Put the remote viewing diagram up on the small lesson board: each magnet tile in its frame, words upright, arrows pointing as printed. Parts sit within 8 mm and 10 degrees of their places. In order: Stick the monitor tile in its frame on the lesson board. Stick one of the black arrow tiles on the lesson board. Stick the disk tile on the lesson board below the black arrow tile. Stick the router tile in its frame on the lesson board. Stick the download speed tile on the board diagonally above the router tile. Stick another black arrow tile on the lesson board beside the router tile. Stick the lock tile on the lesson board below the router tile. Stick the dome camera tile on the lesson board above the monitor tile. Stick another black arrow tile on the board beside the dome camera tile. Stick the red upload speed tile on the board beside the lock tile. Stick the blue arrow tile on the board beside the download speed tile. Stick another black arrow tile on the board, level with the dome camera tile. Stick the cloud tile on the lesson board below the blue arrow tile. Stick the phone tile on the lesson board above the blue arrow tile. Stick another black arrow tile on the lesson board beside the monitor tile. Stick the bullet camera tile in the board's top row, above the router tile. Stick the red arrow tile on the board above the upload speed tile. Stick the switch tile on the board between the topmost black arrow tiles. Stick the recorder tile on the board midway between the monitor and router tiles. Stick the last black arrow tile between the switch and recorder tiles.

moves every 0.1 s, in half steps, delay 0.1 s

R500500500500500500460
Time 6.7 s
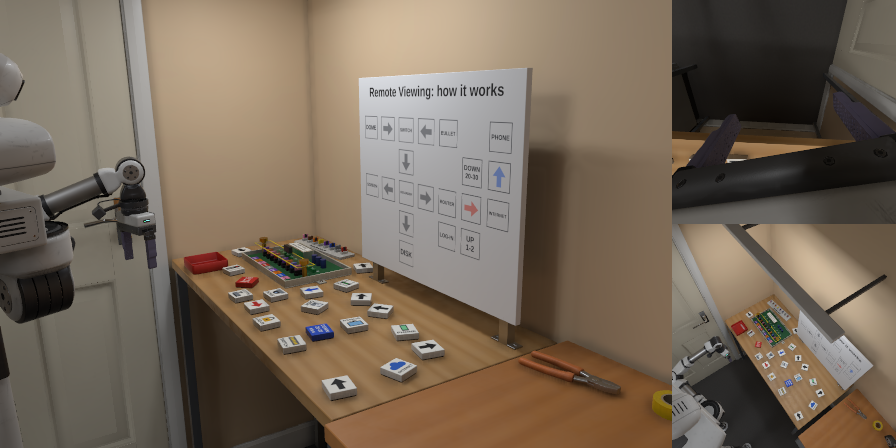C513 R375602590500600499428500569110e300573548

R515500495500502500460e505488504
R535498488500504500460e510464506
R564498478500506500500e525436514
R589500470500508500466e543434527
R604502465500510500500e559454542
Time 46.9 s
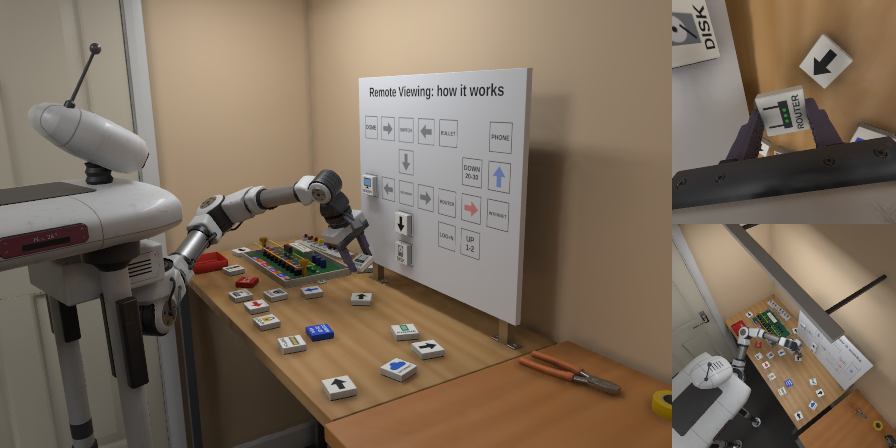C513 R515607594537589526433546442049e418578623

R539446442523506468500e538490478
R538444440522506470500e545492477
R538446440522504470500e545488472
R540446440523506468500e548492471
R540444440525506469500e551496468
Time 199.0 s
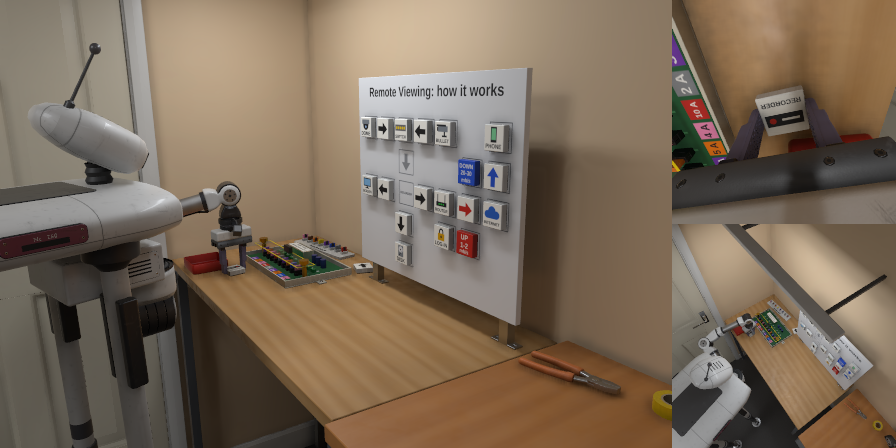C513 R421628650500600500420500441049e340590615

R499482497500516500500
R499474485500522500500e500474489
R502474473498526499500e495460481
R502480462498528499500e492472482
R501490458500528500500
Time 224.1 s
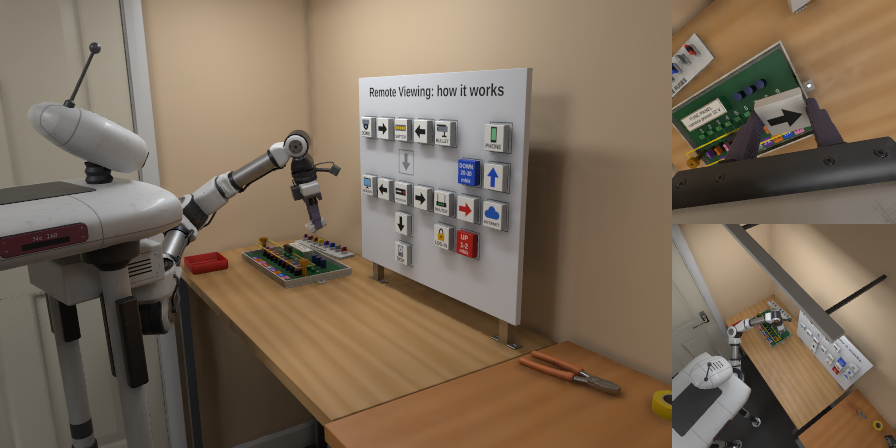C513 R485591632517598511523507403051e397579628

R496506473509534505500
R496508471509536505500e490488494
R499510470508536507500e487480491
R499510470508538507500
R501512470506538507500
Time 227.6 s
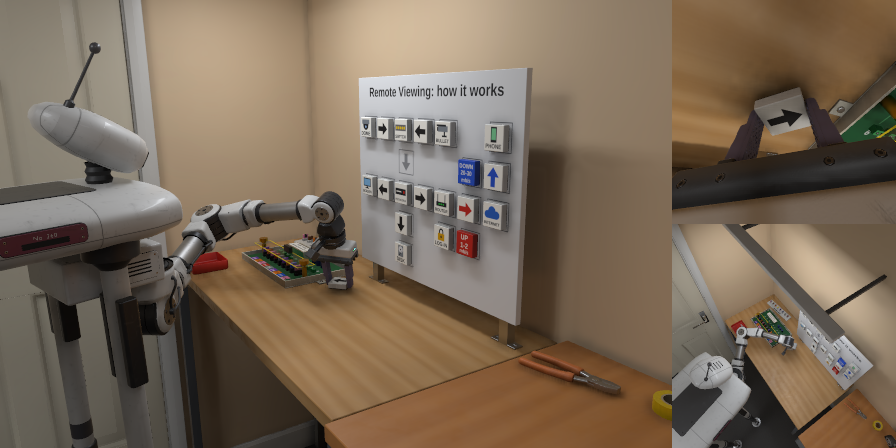C513 R500628610510596526410498543051e412586628

R500506500
hold
hold
hold
hold
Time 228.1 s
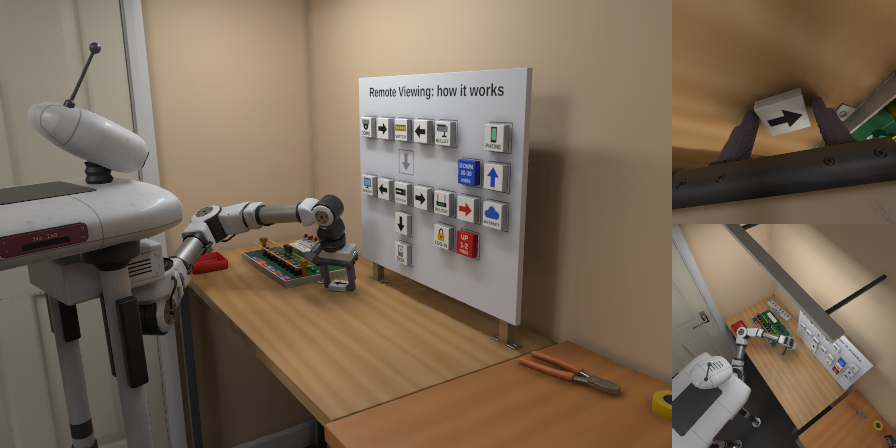C513 R500629610510596526410498543068e412587629

hold
hold
R499492497490498503500
R499480497483494506500
R501466498476492508500
R502458501470490510500
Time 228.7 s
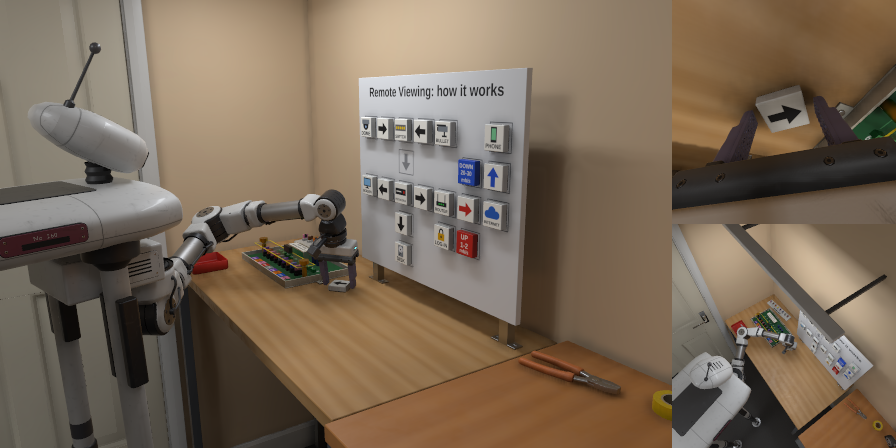C513 R500626609506598518409499540068e412587629

R502466505473490509500
R502480505478492507500
R501492503488496504500
hold
hold
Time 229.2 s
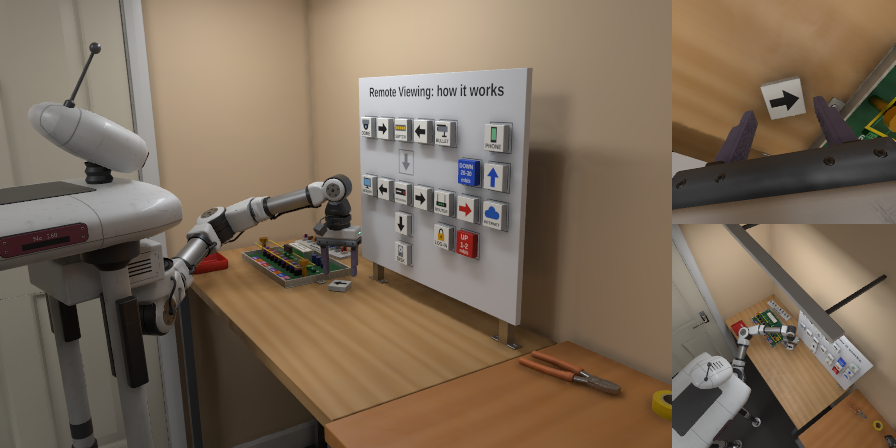C513 R500620610500600499406500535068e416588628

hold
R500520500e492494499
R500540500e485490501
R500544500e489496502
R500532500500500500473e492506503
R500520500
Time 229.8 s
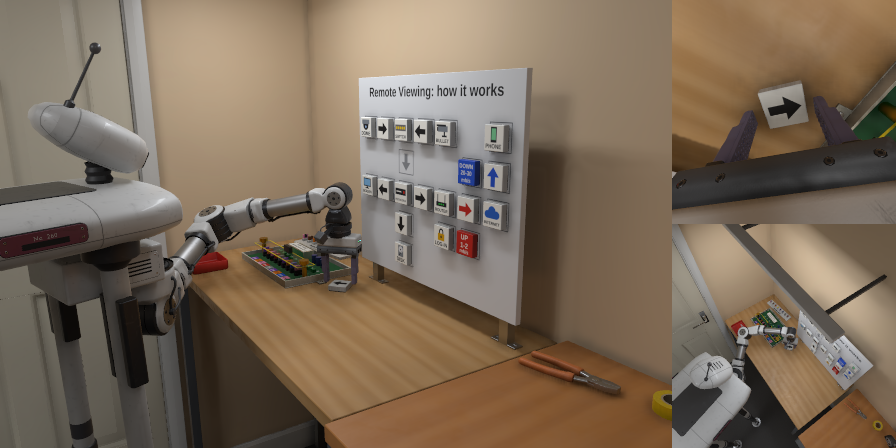C513 R500626610500600500406500535068e414586628

hold
hold
R500500500
hold
hold
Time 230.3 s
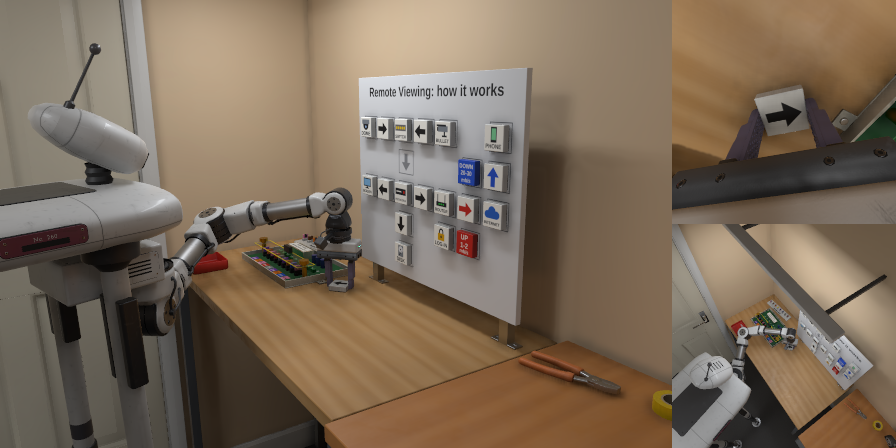C513 R500629610500600500406500535049e414588628

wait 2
R500486500505494491500
R501468498508490484500
R507448492511486476500
R515438484513482471500
R521432480515482467500
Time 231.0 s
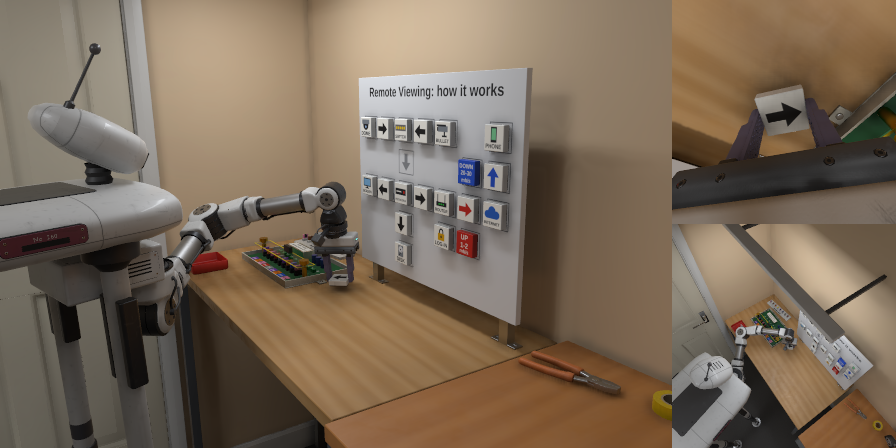C513 R500624610507600504405506530049e410584628

R521432478513482466500e489482496
R524434477513482466500e500498500
R525434475511482466500e503498499
R523434474509484465500e509502499
R523432474509484465500e511500498
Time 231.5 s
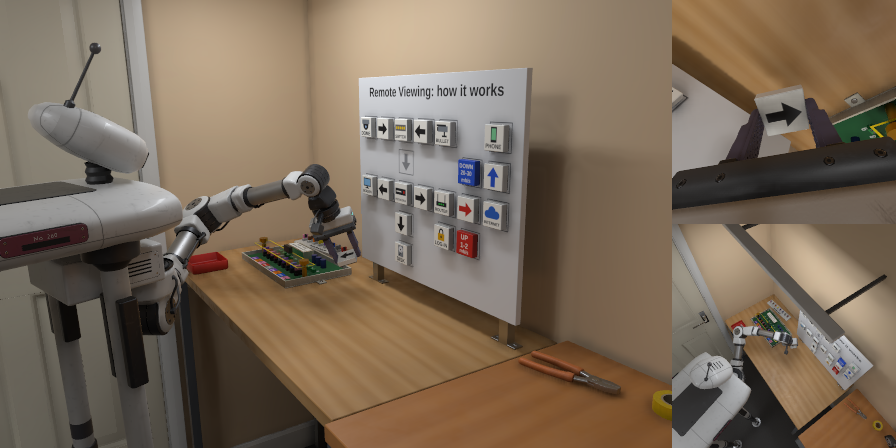C513 R507605604537591521407534515049e407580627

R523434474509484465500e507490494
R523432473507486464500e513494494
R523432473505486464500e523502496
R525434475505486464500e522496493
R525432473506488462500e512484490
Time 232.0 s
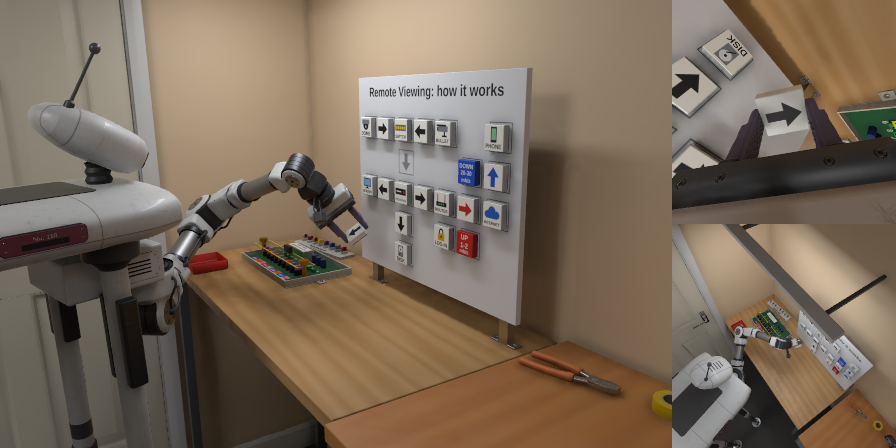C513 R513587597560573533421562506049e411579626

R524430471506488462500e523492492
R523430473504490461500e535506492
R525432475502490462500e531500491
R526432476502492460500e522488487
R527430474502492460500e528492487
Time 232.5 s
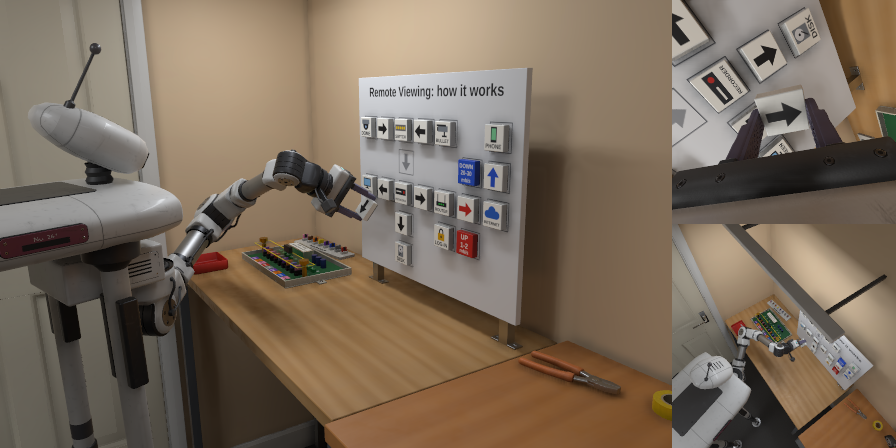C513 R519569590577548543447585501049e417578623

R529432475502494460500e533498487
R530432477502494460500e529494486
R533432481502496460500e525490484
R537436482502498462500e528492483
R535452492502498467500
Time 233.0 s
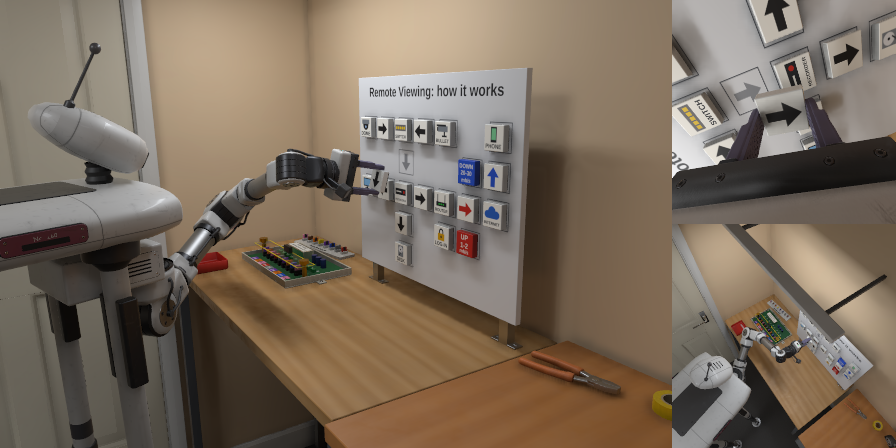C513 R527550583586517549480598501049e425575619

R533470502502500473500
R532484512499500485500
R530496516
R519500512
R507500505
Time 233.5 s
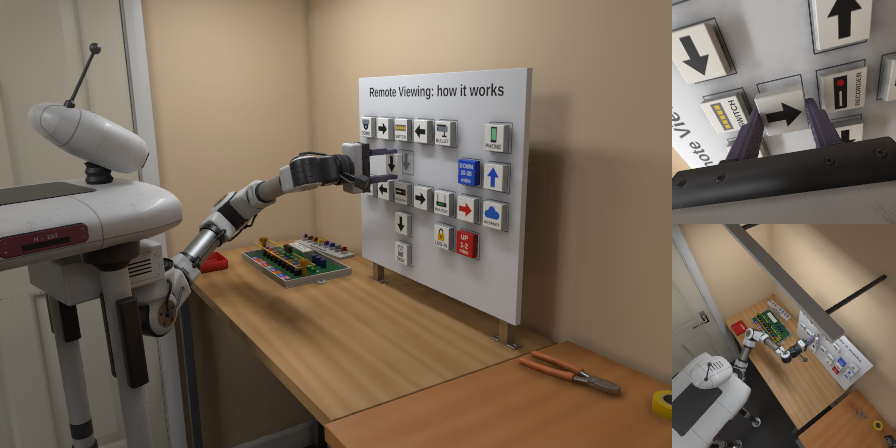C513 R536543584587500549499600501049e430576618

hold
hold
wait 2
R505494504500500500510
R512490509500500500509
R515492510
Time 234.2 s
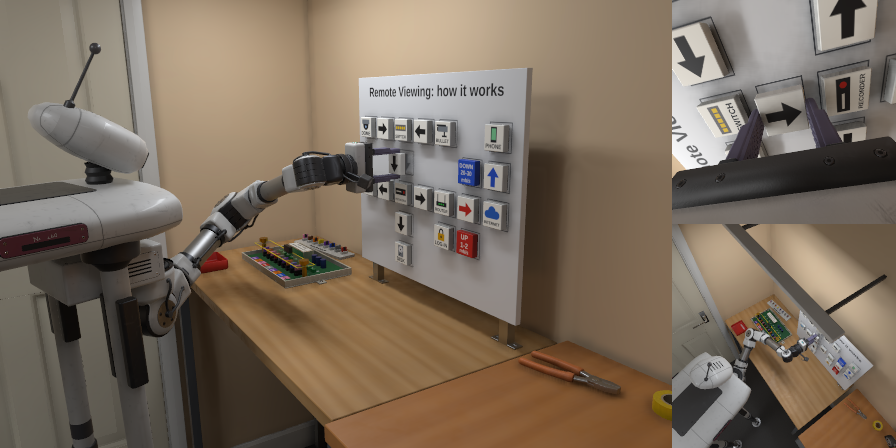C513 R537542585587500549499600501049e430576617

R516498508
R513500505
R509500504
R505500504
R503500503
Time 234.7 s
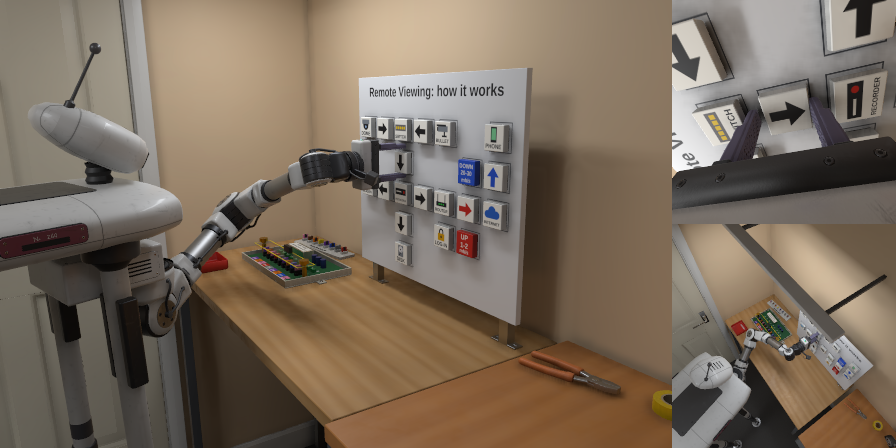C513 R541542587587501549499600501058e431576617

R503504503
R502508501
hold
hold
hold
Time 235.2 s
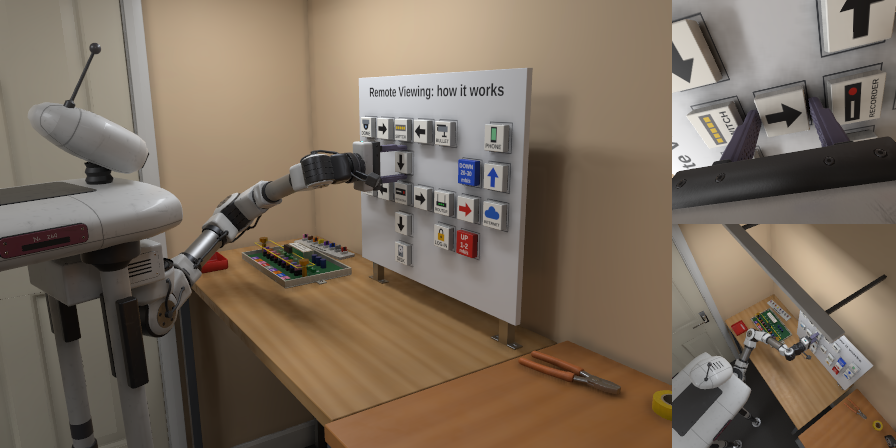C513 R542543587587500549499600501058e431577617

R490502494500500500510
R477502487
R461496479
R448492469
R433488461
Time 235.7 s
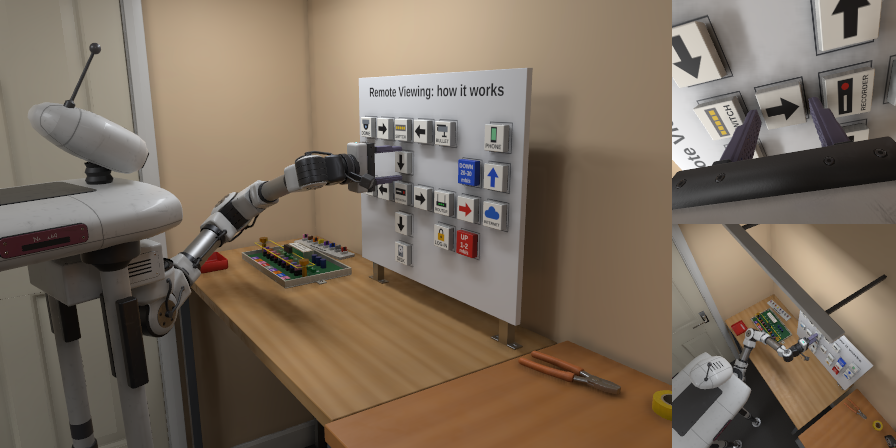C513 R538543585587500549499600501058e430576617

R425488456e480486501
R423488455
R430488460
R445490470
R463494479
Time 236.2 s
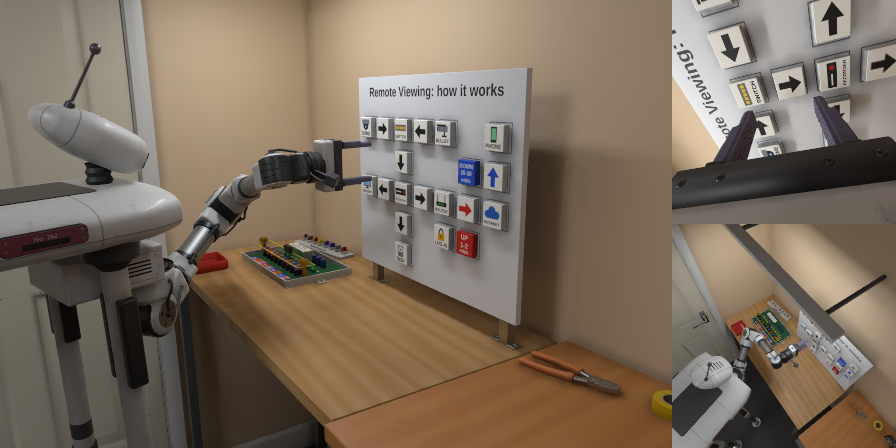C513 R520540575587500549499600501068e424571617

R483498489
hold
R500500500
hold
hold
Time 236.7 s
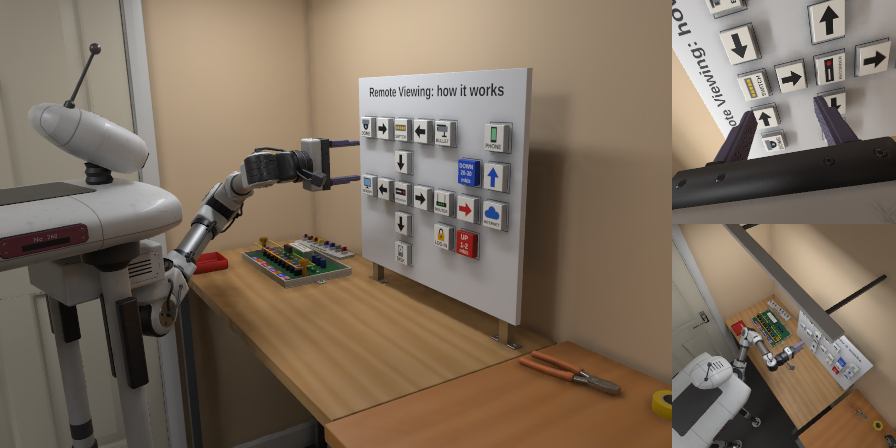C513 R513538571587500549499600501068e423570617

hold
hold
hold
hold
hold
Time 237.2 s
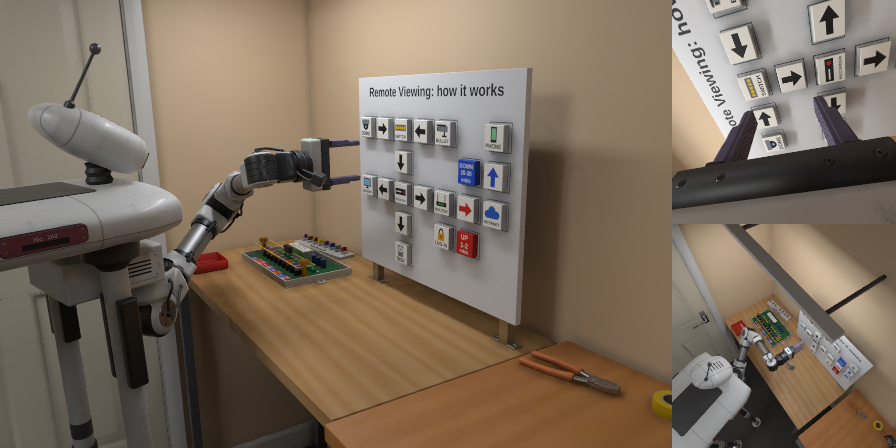C513 R513538571587500549499600501068e423570617

done
